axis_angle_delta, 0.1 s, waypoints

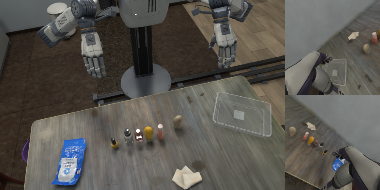R 535 -268 309, 0 -1 -100, 100 0 0, 96, tips 15 -12 123, 21 106 124, 4 106 125, -13 107 122, -28 104 102. L 595 211 297, 0 -1 -100, -100 0 0, 96, tips 15 12 123, 21 -106 124, 4 -106 125, -13 -107 122, -28 -104 102. Base. Camera 1163 -184 888, -60 7 -80, 20 98 -6

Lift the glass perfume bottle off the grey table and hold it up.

right position: 0.0 -0.6 -0.1; rotation: 0.99 -0.06 -0.13 0.4; thumb: 0.0 0.0 0.0
left position: 0.0 -0.6 0.1; rotation: 0.98 0.06 -0.20 0.4
base: 0.0 -1.3 -1.8
